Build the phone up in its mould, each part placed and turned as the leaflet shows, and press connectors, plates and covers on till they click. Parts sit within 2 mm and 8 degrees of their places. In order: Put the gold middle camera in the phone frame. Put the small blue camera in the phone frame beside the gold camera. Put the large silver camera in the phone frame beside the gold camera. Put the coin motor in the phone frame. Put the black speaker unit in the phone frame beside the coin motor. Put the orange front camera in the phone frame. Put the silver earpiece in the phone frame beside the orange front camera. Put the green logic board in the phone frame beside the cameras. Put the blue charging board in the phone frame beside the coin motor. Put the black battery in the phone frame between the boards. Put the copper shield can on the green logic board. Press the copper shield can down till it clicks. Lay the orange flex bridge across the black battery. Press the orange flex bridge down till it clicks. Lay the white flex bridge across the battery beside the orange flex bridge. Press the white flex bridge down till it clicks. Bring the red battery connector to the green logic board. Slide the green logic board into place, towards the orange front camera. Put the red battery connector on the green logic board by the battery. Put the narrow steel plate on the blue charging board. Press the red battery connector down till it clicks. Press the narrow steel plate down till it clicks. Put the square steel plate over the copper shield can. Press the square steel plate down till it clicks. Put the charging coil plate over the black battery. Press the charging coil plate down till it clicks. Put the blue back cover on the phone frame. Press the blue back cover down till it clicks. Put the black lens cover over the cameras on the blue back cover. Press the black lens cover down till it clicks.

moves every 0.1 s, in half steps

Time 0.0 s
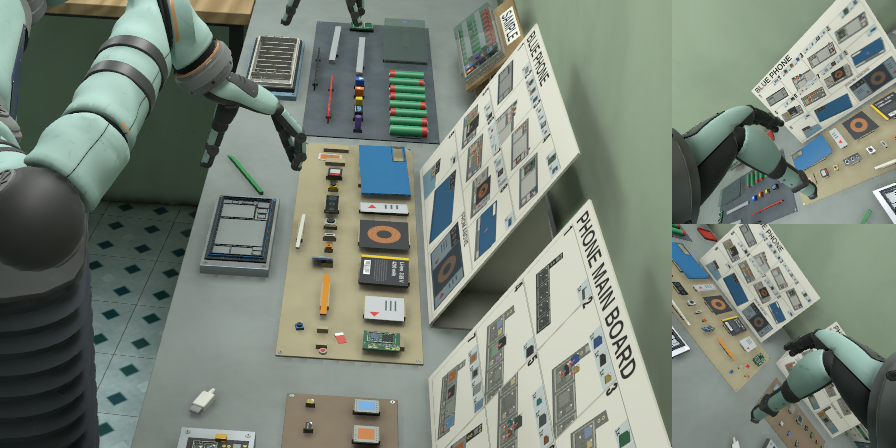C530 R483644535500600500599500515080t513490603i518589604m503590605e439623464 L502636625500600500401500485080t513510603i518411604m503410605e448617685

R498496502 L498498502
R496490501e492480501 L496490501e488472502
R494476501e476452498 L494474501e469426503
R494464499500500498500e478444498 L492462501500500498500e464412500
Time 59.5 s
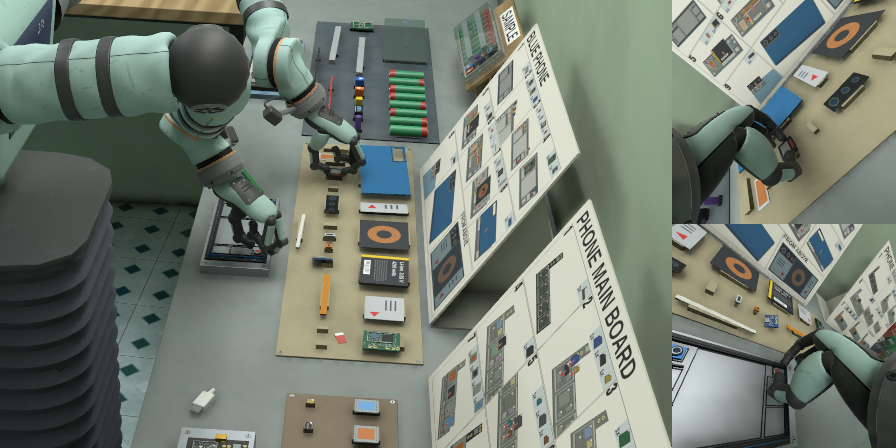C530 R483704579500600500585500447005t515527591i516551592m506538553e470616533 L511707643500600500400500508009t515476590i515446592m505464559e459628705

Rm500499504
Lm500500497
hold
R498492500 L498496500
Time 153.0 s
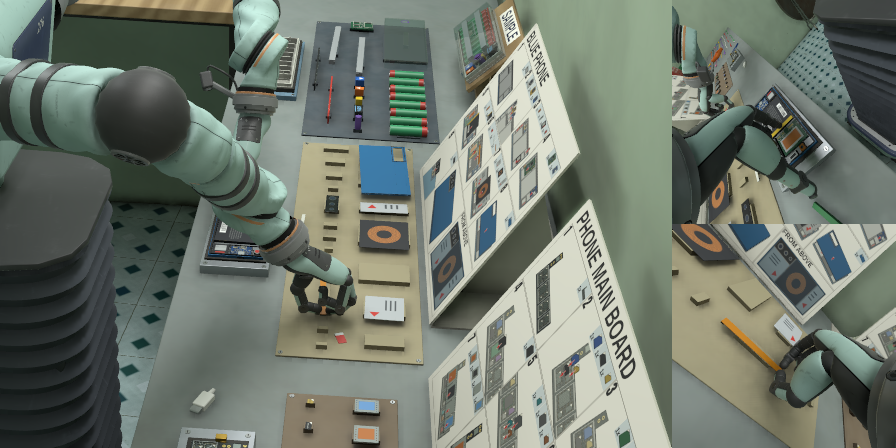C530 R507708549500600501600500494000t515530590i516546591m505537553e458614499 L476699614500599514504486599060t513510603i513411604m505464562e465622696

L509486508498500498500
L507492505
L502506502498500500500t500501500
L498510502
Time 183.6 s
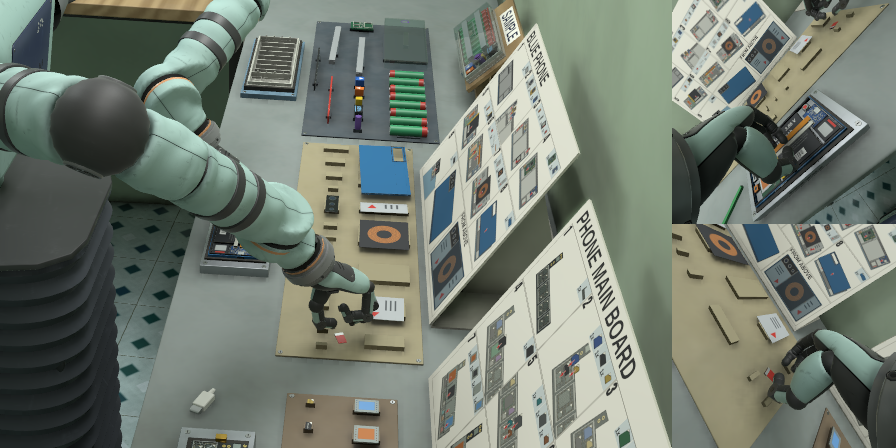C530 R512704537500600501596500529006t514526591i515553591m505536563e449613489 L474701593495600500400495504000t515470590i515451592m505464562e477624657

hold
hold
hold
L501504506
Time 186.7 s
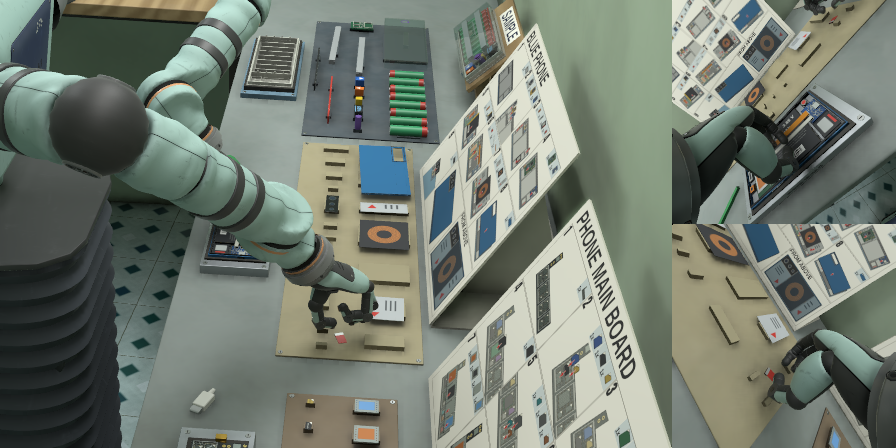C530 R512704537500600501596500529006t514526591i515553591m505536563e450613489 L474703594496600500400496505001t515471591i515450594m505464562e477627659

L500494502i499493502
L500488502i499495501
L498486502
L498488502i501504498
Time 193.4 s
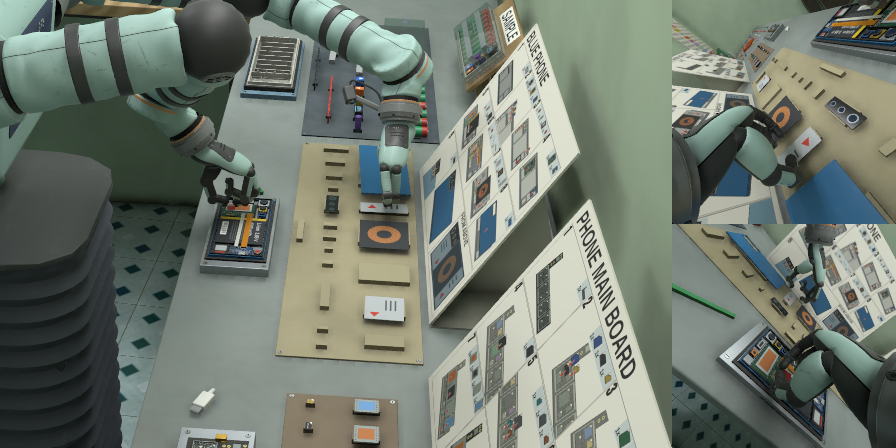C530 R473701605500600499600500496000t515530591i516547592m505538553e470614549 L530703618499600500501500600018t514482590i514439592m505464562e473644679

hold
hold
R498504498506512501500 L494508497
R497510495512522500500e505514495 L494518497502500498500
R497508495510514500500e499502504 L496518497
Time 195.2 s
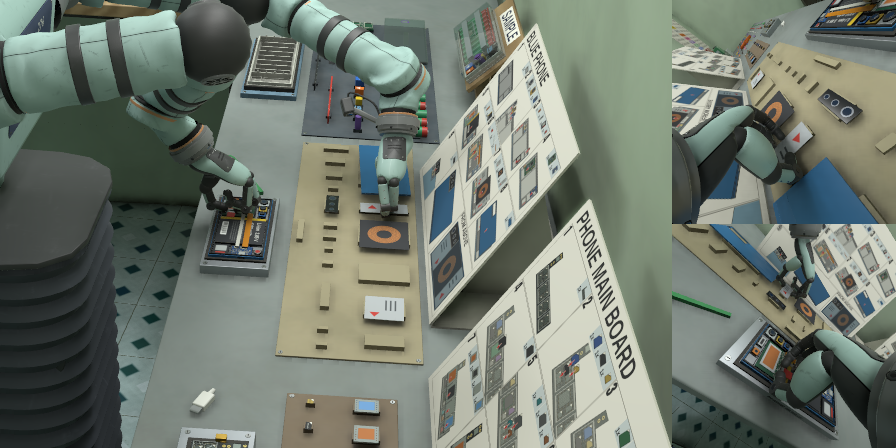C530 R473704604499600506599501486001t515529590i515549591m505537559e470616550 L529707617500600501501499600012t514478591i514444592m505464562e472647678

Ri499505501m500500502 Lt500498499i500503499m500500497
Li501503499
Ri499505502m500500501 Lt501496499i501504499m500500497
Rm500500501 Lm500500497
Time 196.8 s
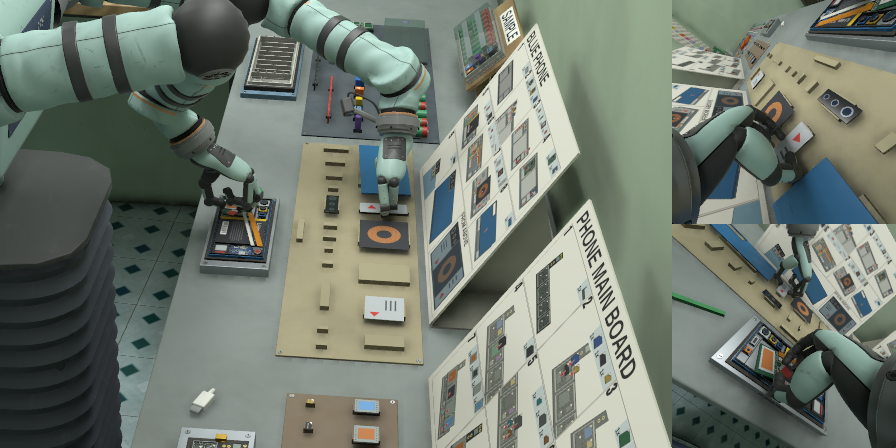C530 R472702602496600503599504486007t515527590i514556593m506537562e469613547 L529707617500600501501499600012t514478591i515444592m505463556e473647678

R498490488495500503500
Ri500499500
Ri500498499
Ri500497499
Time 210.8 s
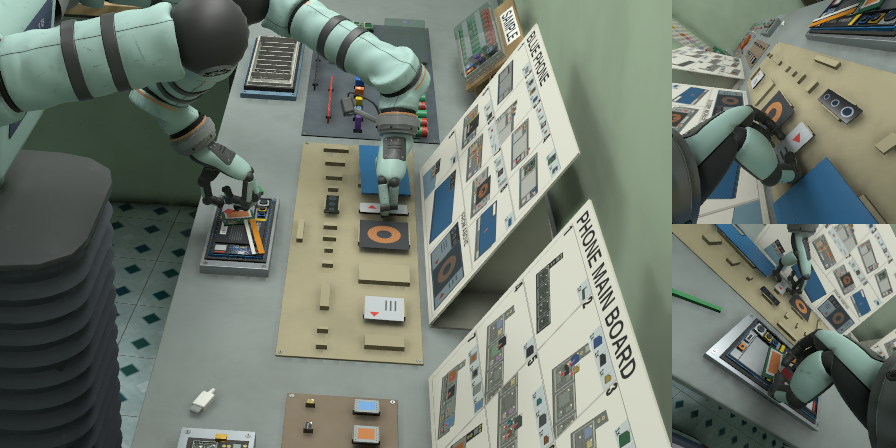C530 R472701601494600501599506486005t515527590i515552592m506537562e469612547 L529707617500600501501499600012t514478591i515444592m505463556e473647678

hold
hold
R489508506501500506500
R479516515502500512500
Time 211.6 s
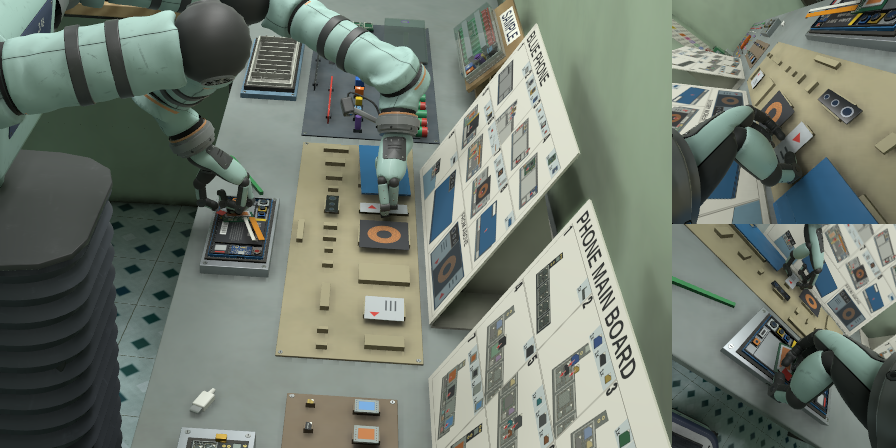C530 R469703603488599501598512486005t515527590i515551591m506537562e470615548 L529707617500600501501499600012t514478591i515444592m505463556e473647678

hold
R496502499
R494502499i499502502
R494502499
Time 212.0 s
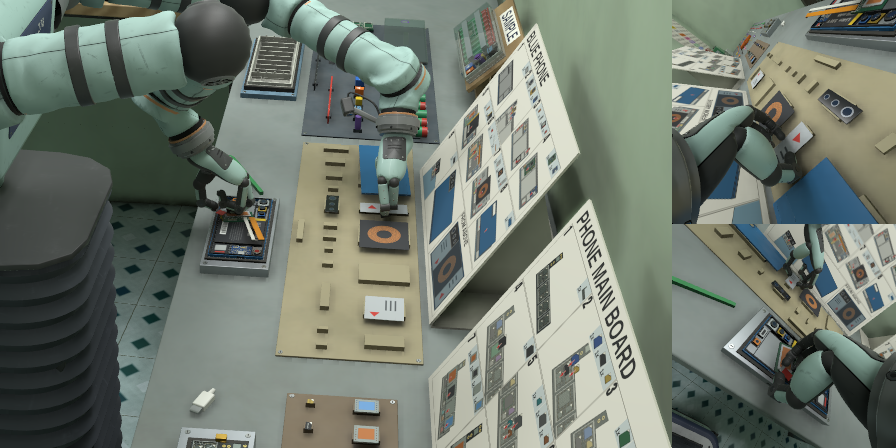C530 R469704603488599501598512486005t515527590i515551590m506537562e470615548 L529707617500600501501499600012t514478591i515444592m505463556e473647678

R494502499i499502503
R494502501
R494502501
Ri499501503
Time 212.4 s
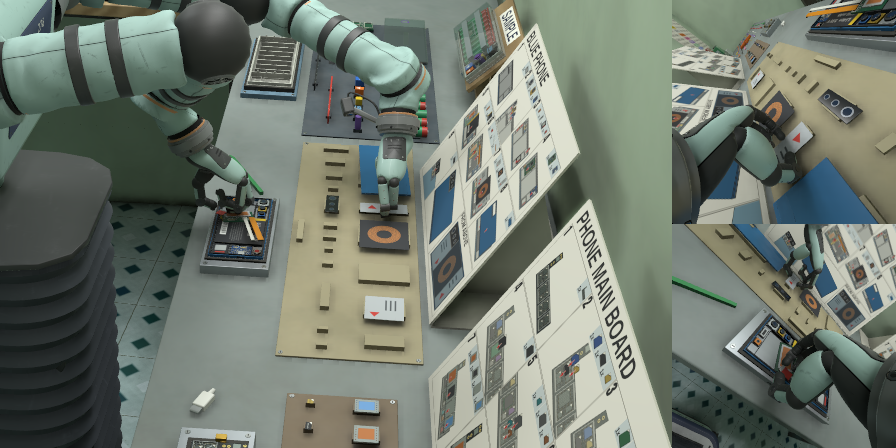C530 R469703604488599501598512486005t515527590i515552591m506537562e470615549 L529707617500600501501499600012t514478591i515444592m505463556e473647678

R494504499
hold
R494504499
hold
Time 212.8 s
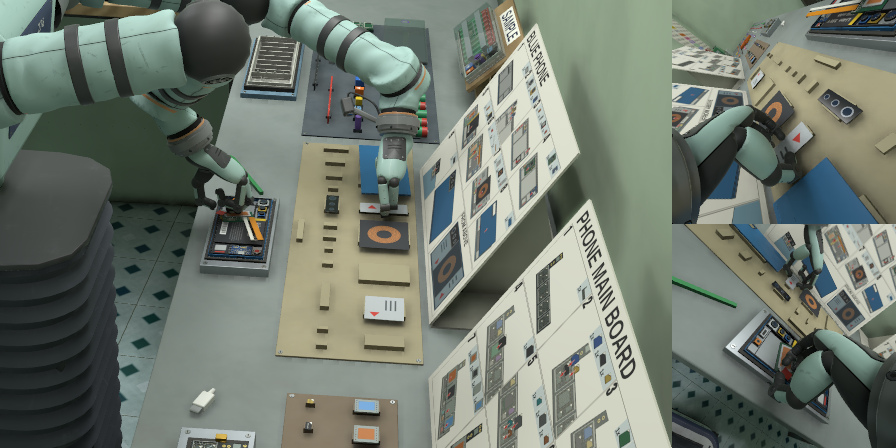C530 R469703604488599501598512486005t514527590i515553591m506537562e470615549 L529707617500600501501499600012t514478591i515444592m505463556e473647678

hold
R494502499
R496498497500500500500
R503494492501500496500i500500502
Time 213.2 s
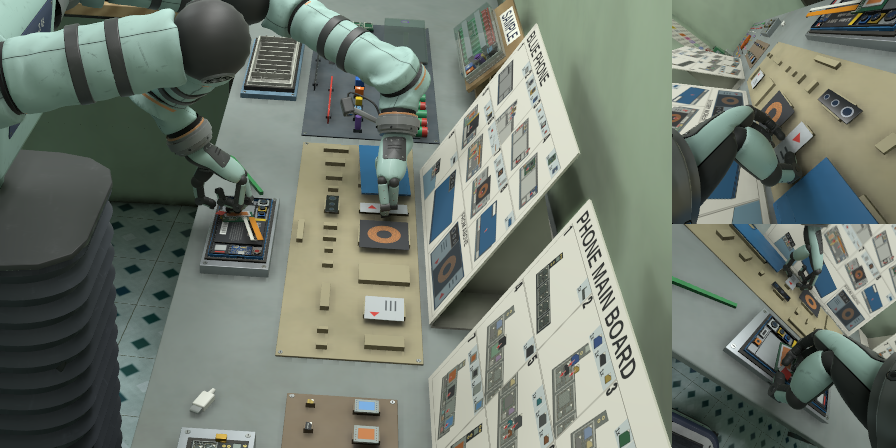C530 R469703604489599501598511486005t514527590i515553592m506537562e470614549 L529707617500600501501499600012t514478591i515444592m505463556e473647678

R508490487499500492500
R512488486499500492500i500500501
R512488488499500492500i500499500
R508490491i500499499
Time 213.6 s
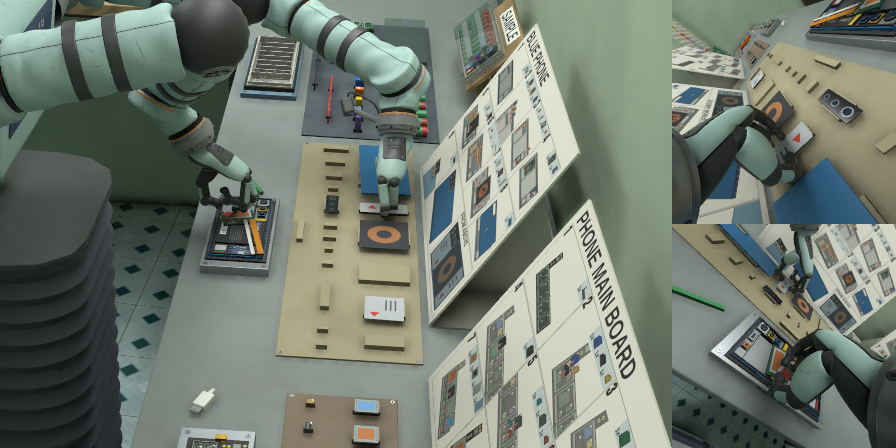C530 R471701601494600501599506486005t514527590i515553594m506537562e469612548 L529707617500600501501499600012t514478591i515444592m505463556e473647678

hold
Ri500499498
hold
Ri500500499
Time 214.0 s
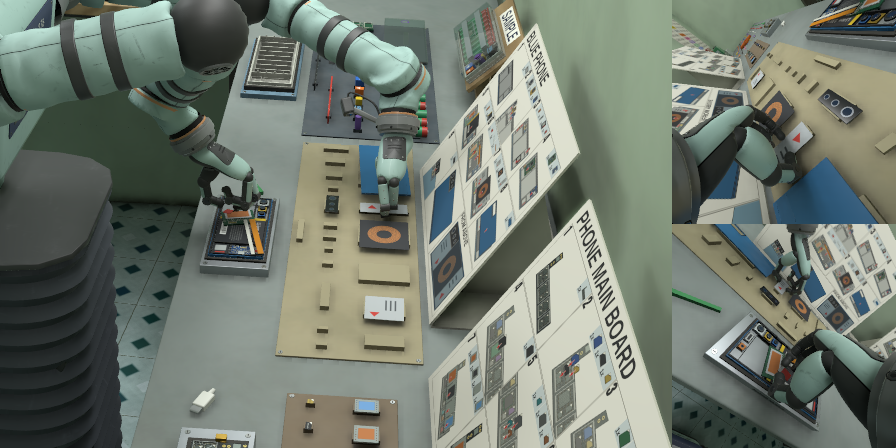C530 R472701601495600500599505486005t514527590i515551592m506537562e469611547 L529707617500600501501499600012t514478591i515444592m505463556e473647678

hold
hold
hold
R487508508501500508500
R477516515504500515500
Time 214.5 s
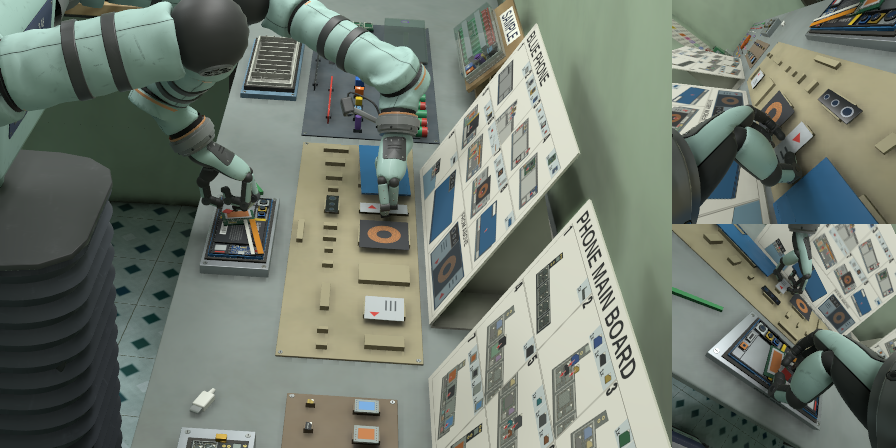C530 R471702602492600501599508486005t515527590i515552592m506537562e469612548 L529707617500600501501499600012t514478591i515444592m505463556e473647678

R482512509502502511500
R493506503
R496504499
R496504497
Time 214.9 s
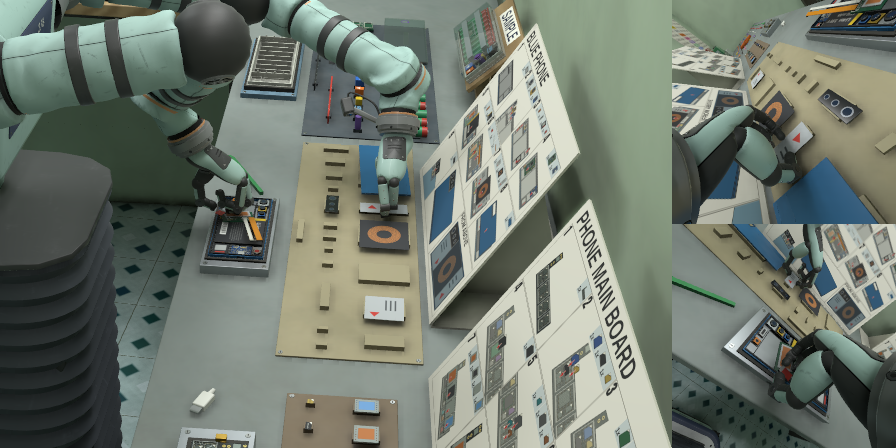C530 R469703603488599502598512485005t515527590i515551591m506537562e470615548 L529707617500600501501499600012t514478591i515444592m505463556e473647678

Ri500501501
R496502499
R494502501
Ri499501502
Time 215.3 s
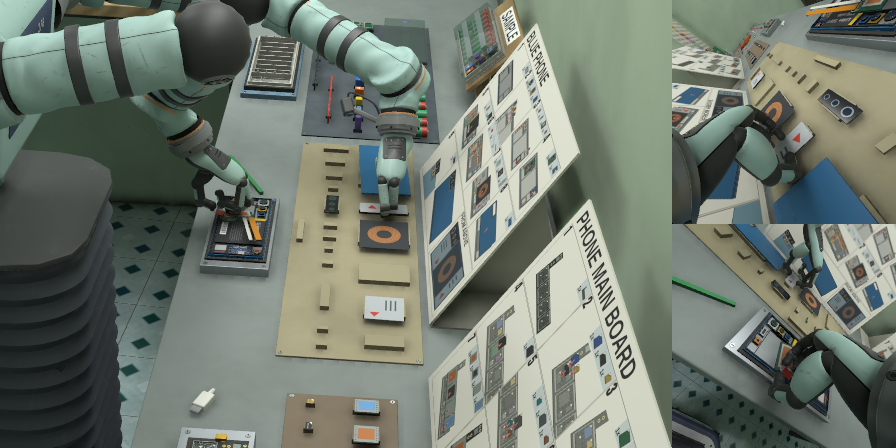C530 R469704603488599502598512485005t515527590i515552590m506537562e470615548 L529707617500600501501499600012t514478591i515444592m505463556e473647678

R496502501
Ri499501503
hold
hold
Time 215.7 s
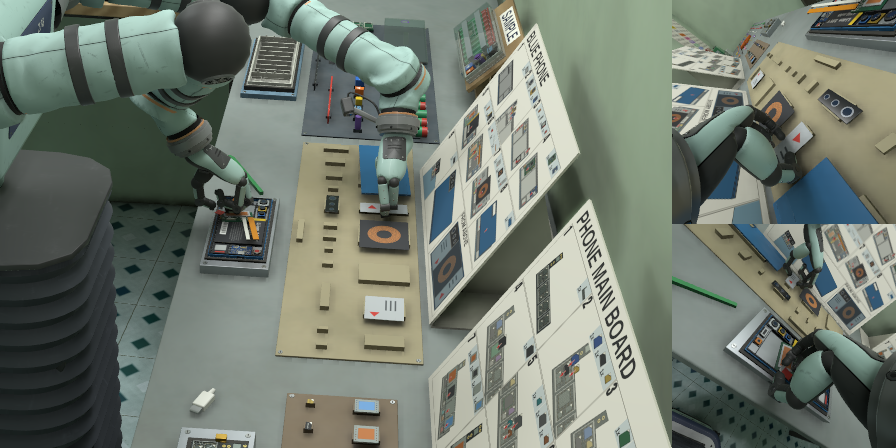C530 R468703604488599502598512485005t515527590i515552591m506537562e470615549 L529707617500600501501499600012t514478591i515444592m505463556e473647678

R496500499
R496498497i499501503
R503494492501500496500
R510490487499500492500
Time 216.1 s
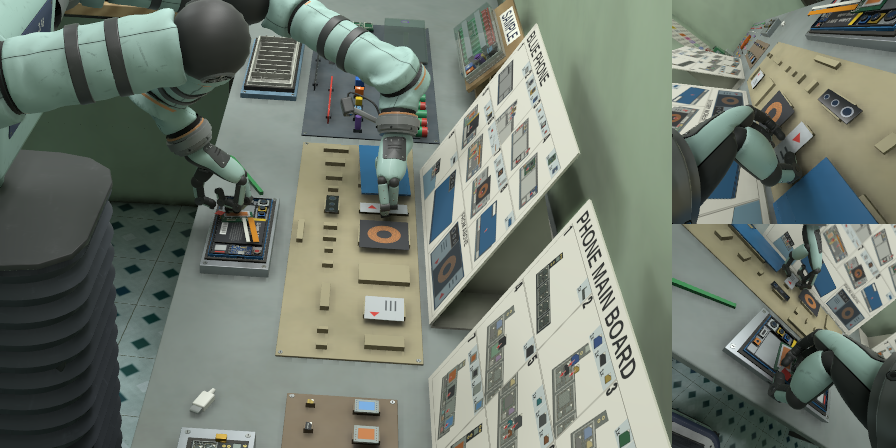C530 R469703603489599502598511485005t515527590i515552593m506537562e470614548 L529707617500600501501499600012t514478591i515444592m505463556e473647678

R512486486499500492500
R512486486499500492500
Ri500500499
hold
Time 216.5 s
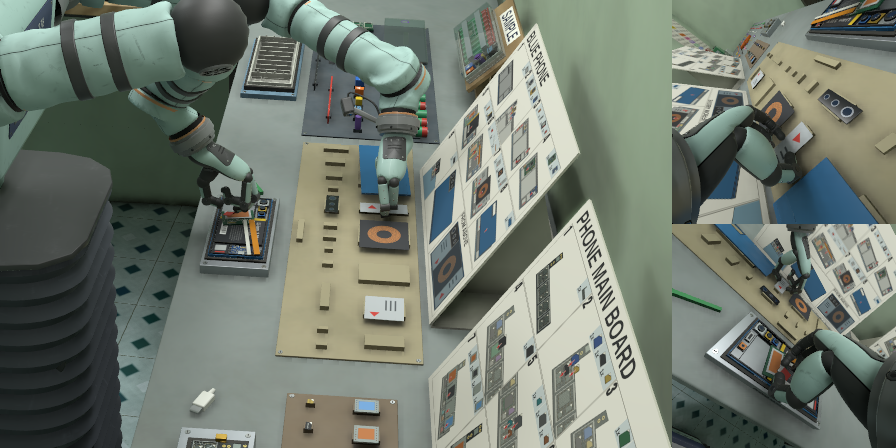C530 R472701601494600501599506485005t515527590i514553594m506537562e469611547 L529707617500600501501499600012t514478591i515444592m505463556e473647678

Ri500500498
hold
Ri500499499
hold
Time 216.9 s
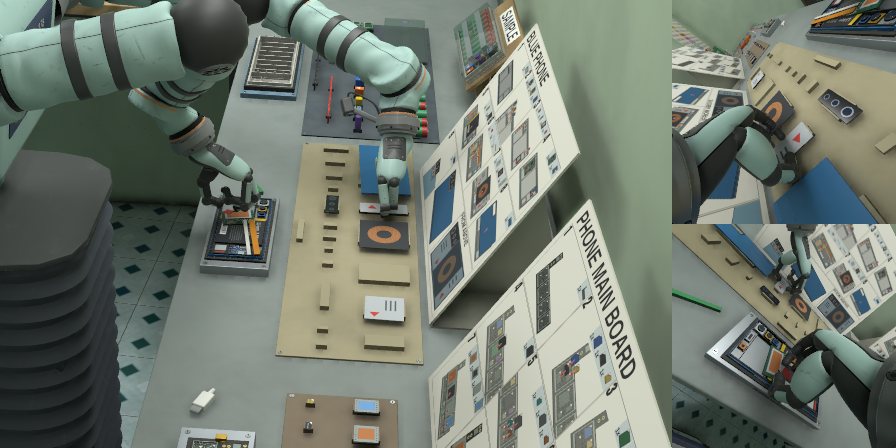C530 R472701601495600501599506485005t514527590i515553592m506537562e469611547 L529707617500600501501499600012t514478591i515444592m505463556e473647678

hold
hold
R487504508501498508500
R477512515502498514500i500500499
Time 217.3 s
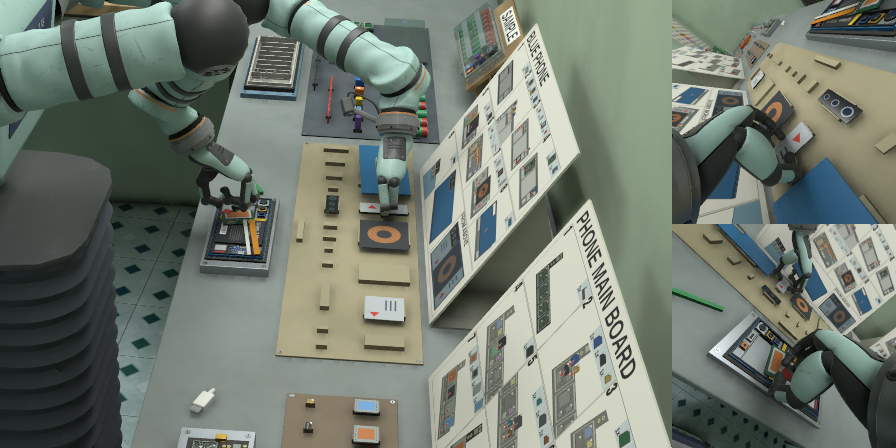C530 R470701602492600501599508485005t514527590i515552592m506537562e469612547 L529707617500600501501499600012t514478591i515444592m505463556e473647678

R484512510
R494506501
R498502500
R498502500i500500501
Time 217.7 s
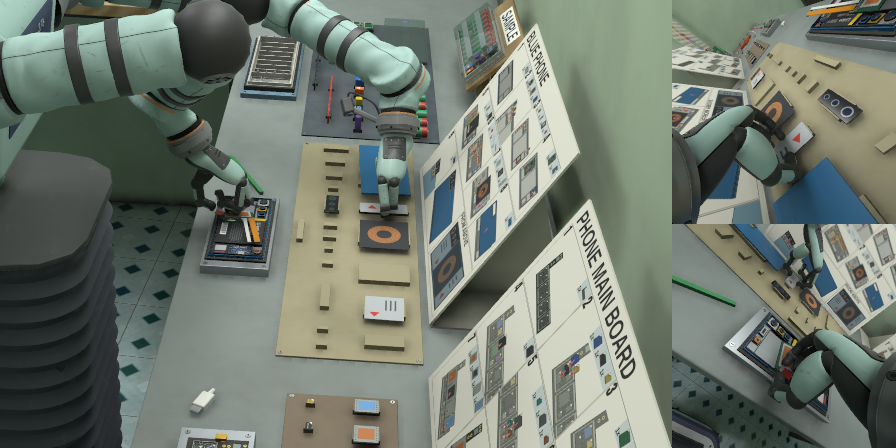C530 R469703603488599502598512486005t515527590i515551590m506537562e470614548 L529707617500600501501499600012t514478591i515444592m505463556e473647678

hold
R498500500
R496500501i499502502
R496500501
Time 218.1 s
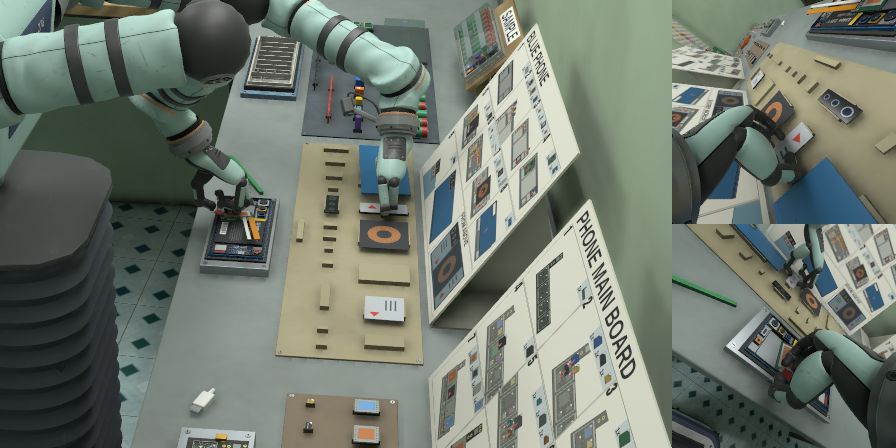C530 R468704604488599502598512486004t515527590i515551590m506537562e470615549 L529707617500600501501499600012t514478591i515444592m505463556e473647678

Ri499502502
Ri499502502
Ri499503503
hold
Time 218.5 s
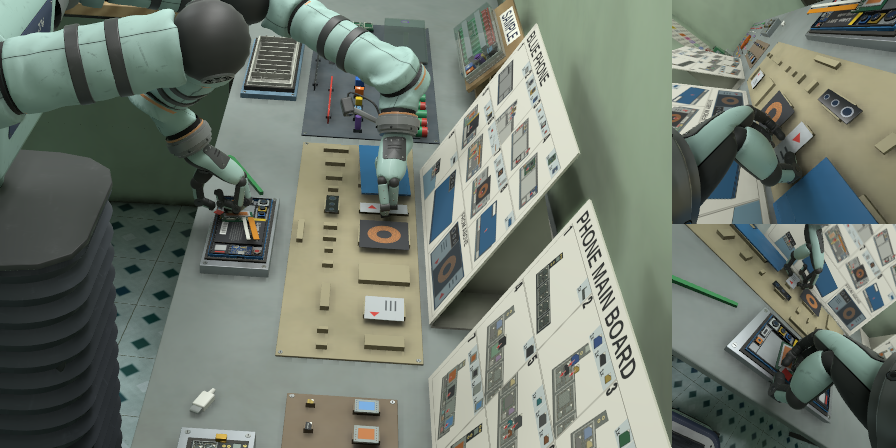C530 R468703604488599502598512486004t514527590i515551591m506537562e470615549 L529707617500600501501499600012t514478591i515444592m505463556e473647678

hold
R498498500i499503503
R500496498 Lt501497498i500504499
R505492493498500498500
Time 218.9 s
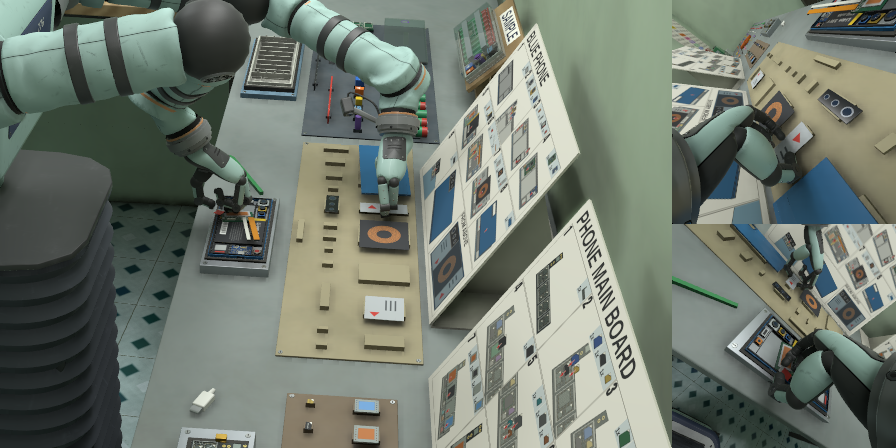C530 R468703604488599502598512486005t514527590i515552592m506537562e470614549 L529707617500600501501499600011t514478591i515444592m505463556e473647678

R512488488499500494500i499503502
R514486486500500490500
R512486486499500492500
R506492491499500496500i500500499
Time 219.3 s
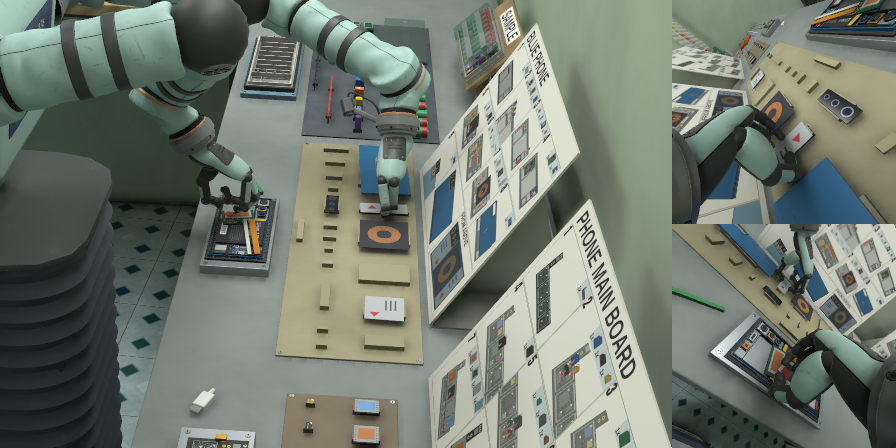C530 R472701601494600501599506486006t514527590i514554594m506537562e469611547 L529707617500600501501499600011t514478590i514444592m505463556e473647678

Ri500499498
Ri500498498
R498496500
hold
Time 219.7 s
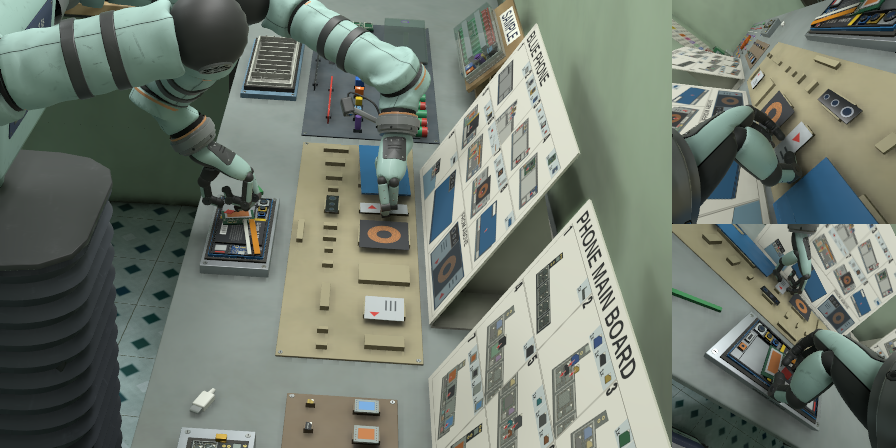C530 R472701601494600500599506486006t515527590i515553592m506537562e469611547 L529707617500600501501499600011t514478590i514444592m505463556e473647678

Ri500499499
Ri500499499
hold
Ri500499500
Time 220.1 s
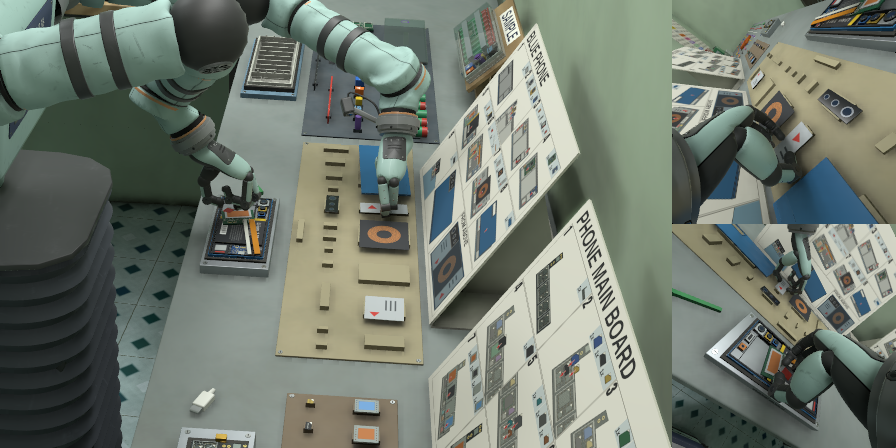C530 R472700601494600500599506486005t515527590i515552591m506537562e469611547 L529707617500600501501499600011t514478590i514444592m505463556e473647678

hold
hold
R487508508501500506500
R477516517502500512500
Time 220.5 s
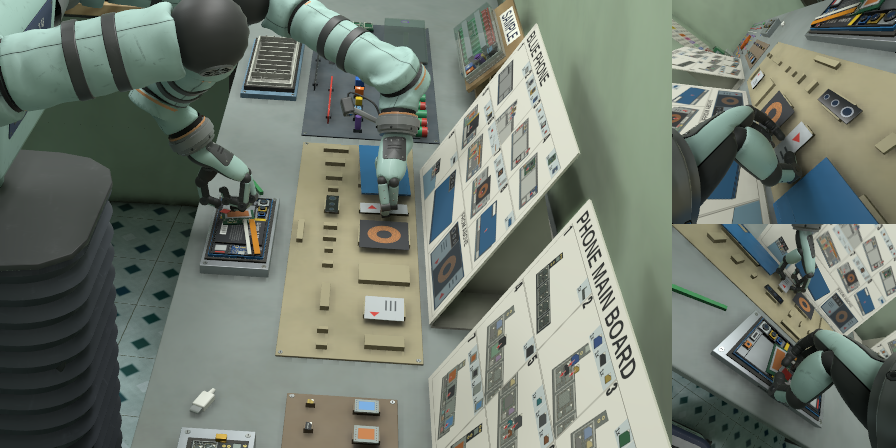C530 R470702602491600501599509486005t515527590i515552591m506537562e469612548 L529707617500600501501499600011t514478590i514444592m505463556e473647678

R484512512503500509500
R493506503
hold
R496502497
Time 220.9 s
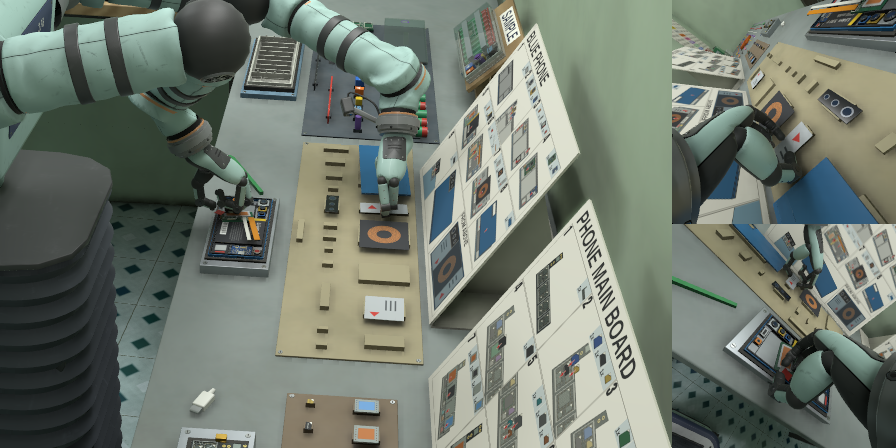C530 R469703604489599502598511486004t515527590i515551591m506537562e470614549 L529707617500600501501499600011t514478590i514444592m505463556e473647678

hold
R496502499
Ri499501502
Ri499502502
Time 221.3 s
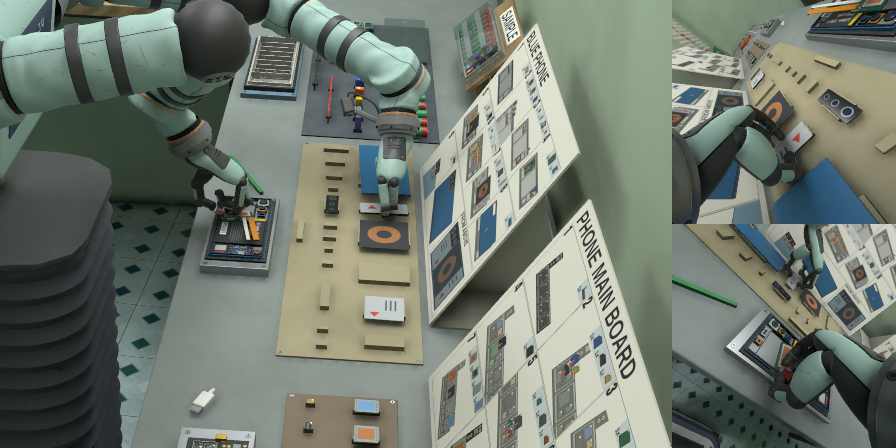C530 R469704604489599502598511486004t515527590i515551590m506537562e470614549 L529707617500600501501499600011t514478590i514444592m505463556e473647678

R496502499
R496502499500500502500i499502502
hold
Ri499502502
Ri499502503
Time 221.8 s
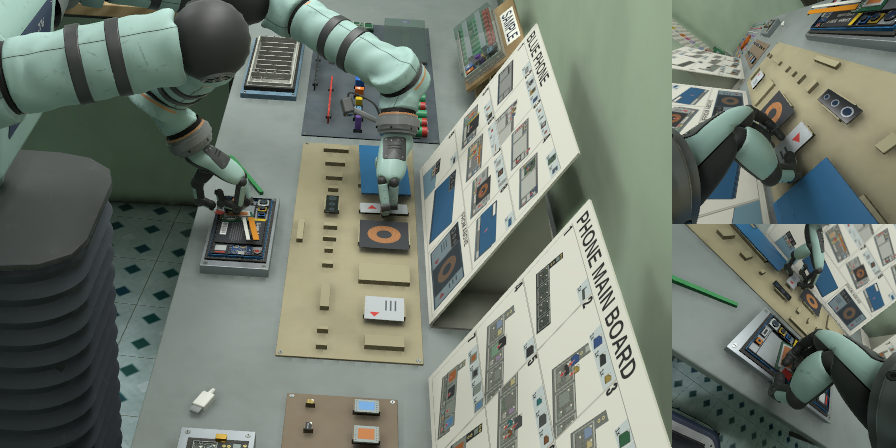C530 R468703604488599502598512486005t515527590i515551591m506537562e470614549 L529707617500600501501499600011t514478590i514444592m505463556e473647678

R498500500
R498496498
R505492493501500496500
R512488488499500492500
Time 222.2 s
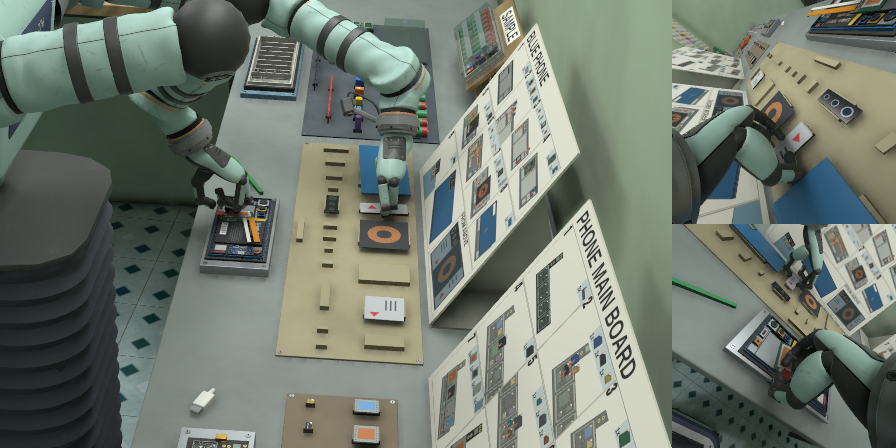C530 R469703603489599502598511486005t515527590i515552593m506537562e469614548 L529707617500600501501499600011t514478590i514444592m505463556e473647678

R512486486500500490500
R510486485499500492500i500501500
R506492491499500496500
Ri500500499
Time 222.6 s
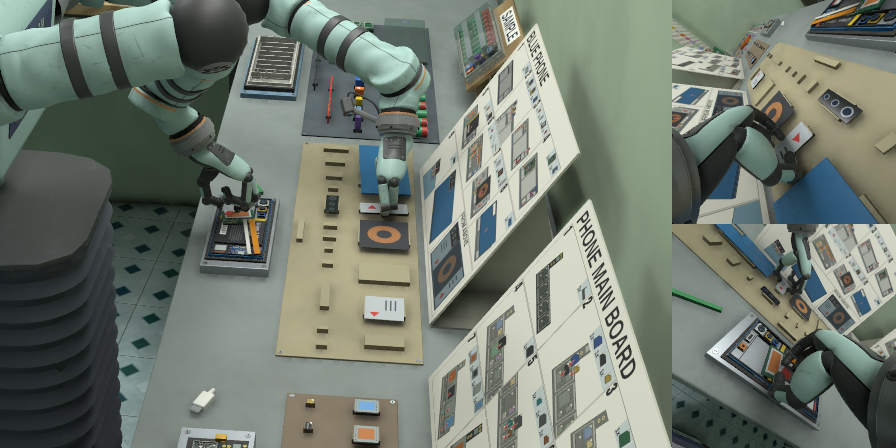C530 R472701601495600501599506486006t514527590i514554593m506537562e469611547 L529707617500600501501499600011t514478590i514444592m505463556e473647678

Ri500499499
Ri500499499
Ri500499499
hold
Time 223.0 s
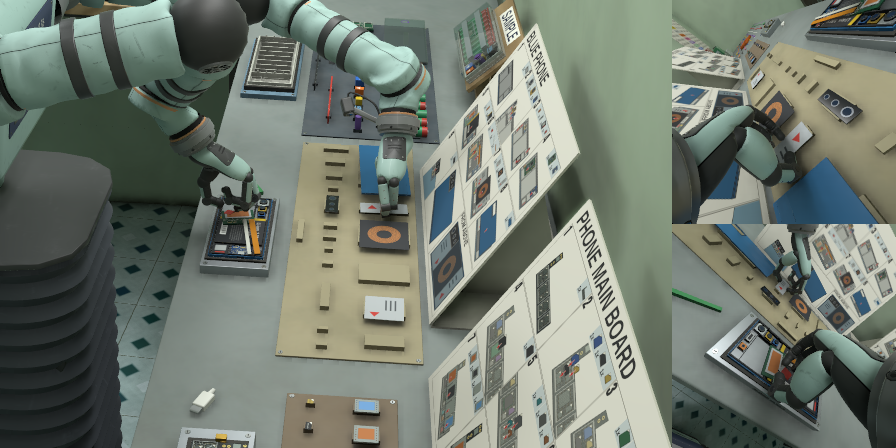C530 R472701601495600501599505486006t515527590i515553592m506537562e469611548 L529707617500600501501499600011t514478590i514444592m505463556e473647678

Ri500499499
hold
hold
Ri500499500
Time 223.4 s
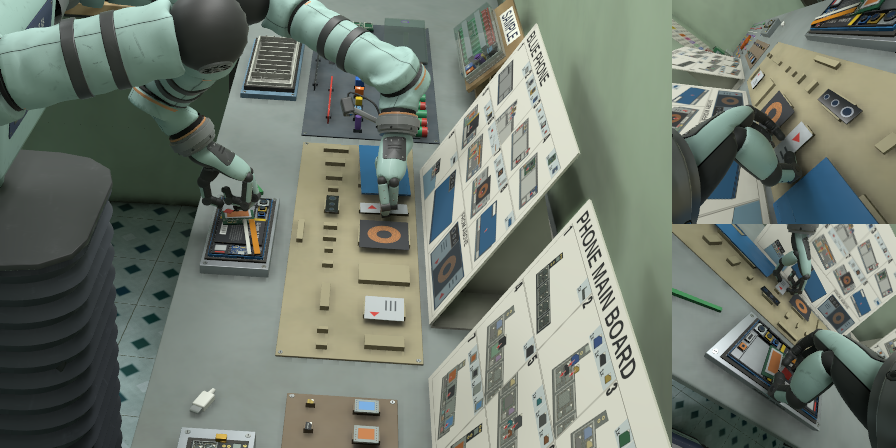C530 R472701601495600501599505486005t515527590i515552591m506537562e469611548 L529707617500600501501499600011t514478590i514444592m505463556e473647678

R498496498 Lt500498499i501505498
R498492498
R500488498
R503486484500498500500
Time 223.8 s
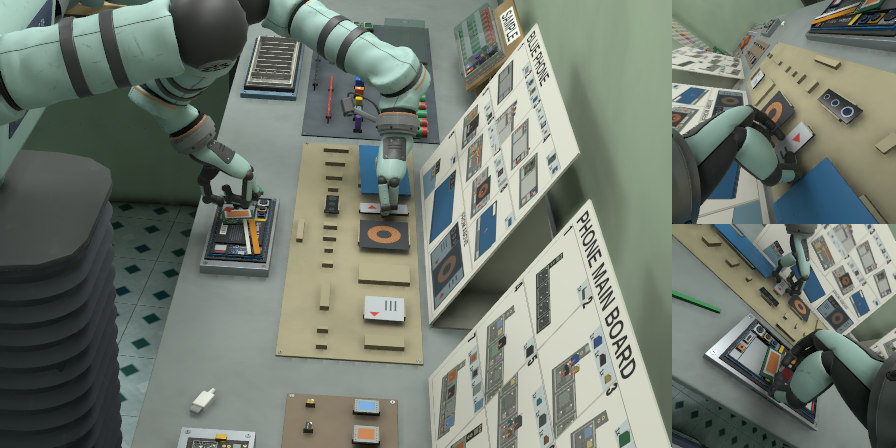C530 R472700601495600501599505486005t515527590i515552592m506537562e469610547 L529707617500600501501499600011t514478590i515444592m505463556e473647678

R507488467500496500500e501494458
R515490446500494500500e498492437
R520490426500492500500e493486418
R522494412500490500500e487492405
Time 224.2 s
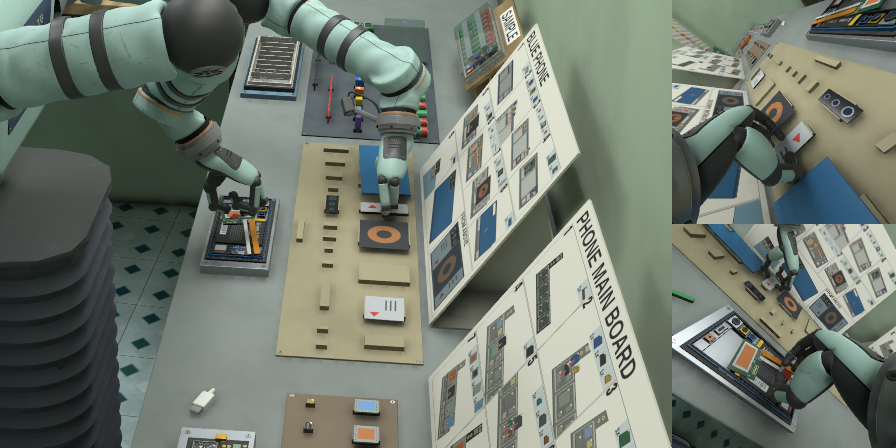C530 R475697590495600501599505491005t515527590i515552592m506537562e468607534 L529707617500600501501499600011t514478591i515444592m505463556e472646677

R525498407500488500500
R527498407500488500500
R527500407498490500500
R527502409498490500500i500501500
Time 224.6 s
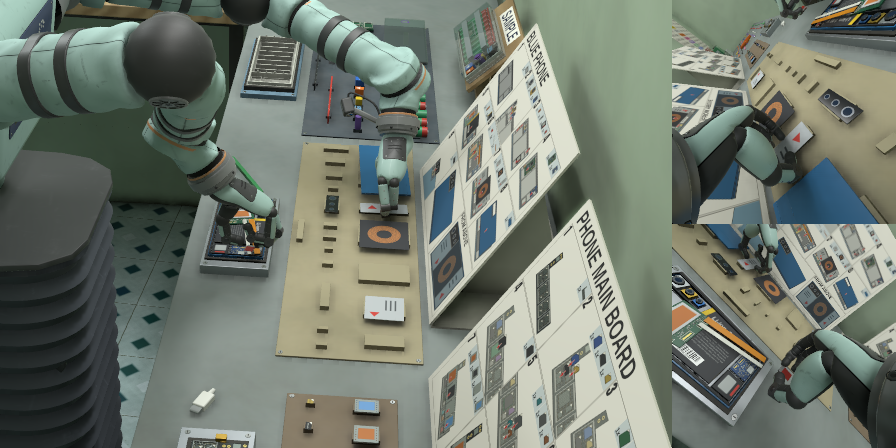C530 R481698572495600501600505499005t515527590i515552592m506537562e461606511 L529707617500600501501499600011t514478590i515445591m505463556e473647678

R525504409500488500500
R525508407500488500500
R527510409500490500500
R527512409498490500500e443526426
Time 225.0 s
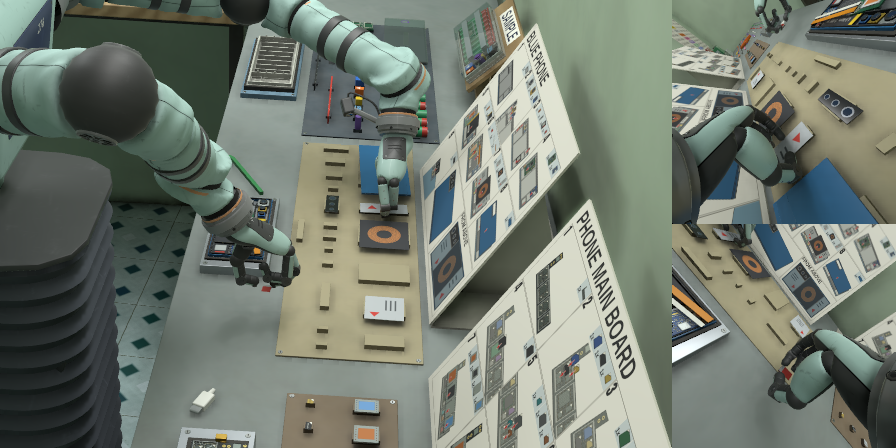C530 R487700551494600500600506508005t515527590i515552592m506537562e449607492 L529707617500600501501499600011t514478590i515445591m505463556e473647678

R524514411498488500500e442534432
R523516417500490498500e450530447
R522516427500492498500e460526461
R515512446500494500500i500499500
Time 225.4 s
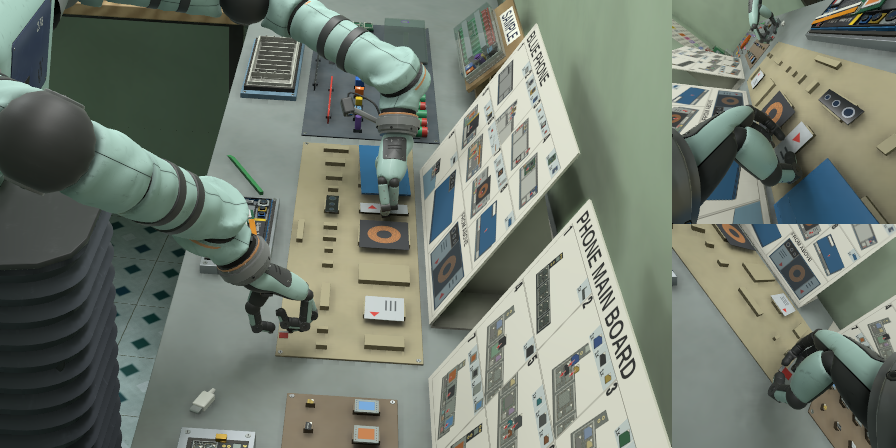C530 R493703532495600499599505516005t515527590i515552592m506537562e438613479 L529707617500600501501499600011t514478591i515445591m505463556e472647678

R507512469500496500500
R504504486
hold
hold
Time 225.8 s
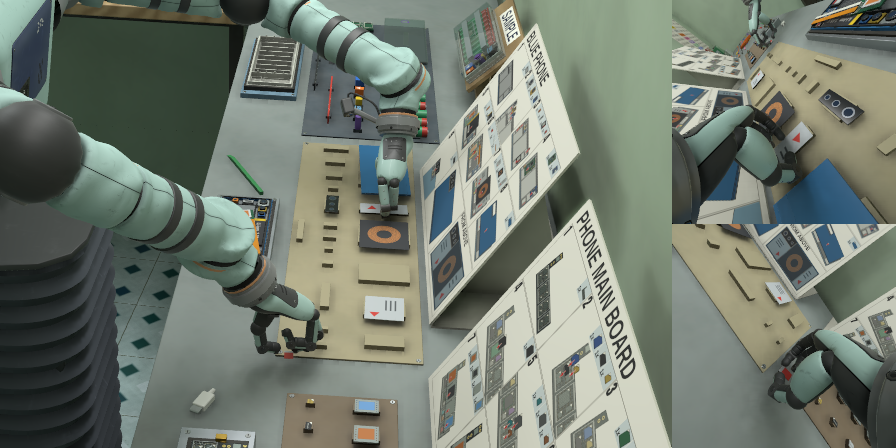C530 R495706525495600499598505518005t515527590i515552592m506537562e436614478 L529707617500600501501499600011t514478590i515445591m505463556e472647678

hold
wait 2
R497496506
hold
hold
